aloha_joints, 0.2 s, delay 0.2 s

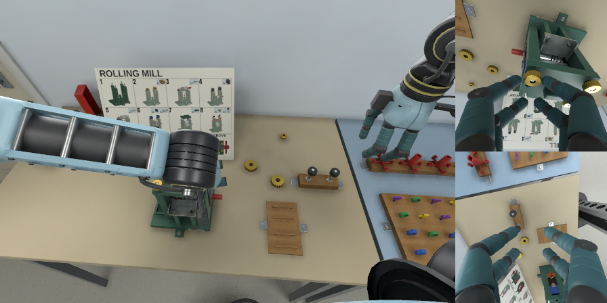R joints 137 101 -119 126 -86 108 58, 331 -402 1129, 1 1 -100, -86 50 0, 36, tips 19 -26 131, 19 26 131, -19 26 131, -19 -26 131. L joints 108 11 -108 118 -108 74 -166, 400 -38 1053, 44 -5 -90, 12 99 0, 28, tips 18 22 130, 19 -21 131, -19 -12 128, -19 12 128. Torso joints 792. Base. Camera 125 -24 1486, 60 -17 -78, -28 -96 0
[1.881, 0.189, -1.890, 2.054, -1.888, 1.286, -2.890, 0.25, 0.018, 0.022, 0.130, 0.019, -0.021, 0.131, -0.019, -0.012, 0.128, -0.019, 0.012, 0.128, 2.386, 1.766, -2.069, 2.205, -1.505, 1.892, 1.015, 0.32, 0.019, -0.026, 0.131, 0.019, 0.026, 0.131, -0.019, 0.026, 0.131, -0.019, -0.026, 0.131, 0.792, 0.000, 0.000, 0.000]

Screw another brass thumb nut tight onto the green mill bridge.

[1.875, 0.114, -1.870, 1.978, -1.822, 1.401, -2.679, 0.27, 0.019, 0.023, 0.131, 0.019, -0.023, 0.131, -0.019, -0.023, 0.131, -0.019, 0.023, 0.131, 2.386, 1.766, -2.069, 2.204, -1.505, 1.892, 1.014, 0.32, 0.019, -0.026, 0.131, 0.019, 0.026, 0.131, -0.019, 0.026, 0.131, -0.019, -0.026, 0.131, 0.792, 0.000, 0.000, 0.000]
